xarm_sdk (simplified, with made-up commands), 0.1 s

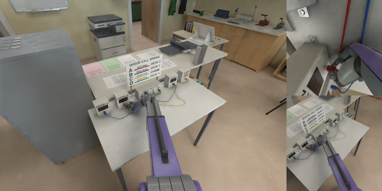R 718 -223 45, 72 69 2, -4 7 -100, 0, tips 13 40 121, 16 62 122, 7 33 70, -8 29 64, -17 31 56. Base. Camera 23 119 829, 60 -45 -66, -60 -80 0
arm.set_servo_cartesian([717.5, -222.6, 45.3, -88.9, 4.4, -46.3])
arm.set_gripper_position(0)
arm.move_thumb(13.0, 40.1, 120.6)
arm.move_index(15.7, 62.4, 122.2)
arm.move_middle(6.6, 32.6, 69.8)
arm.move_ring(-7.7, 28.5, 63.9)
arm.move_little(-17.1, 31.4, 56.1)
base.move(0.0, 0.0, 0.0)

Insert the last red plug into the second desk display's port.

arm.set_servo_cartesian([720.7, -222.4, 45.8, -88.6, 5.5, -46.2])
arm.set_gripper_position(5)
arm.move_thumb(19.0, 65.1, 107.6)
arm.move_index(20.7, 34.4, 111.2)
arm.move_middle(6.6, 32.6, 70.8)
arm.move_ring(-7.9, 28.5, 63.5)
arm.move_little(-16.7, 31.5, 56.7)
base.move(0.0, -0.2, 0.0)
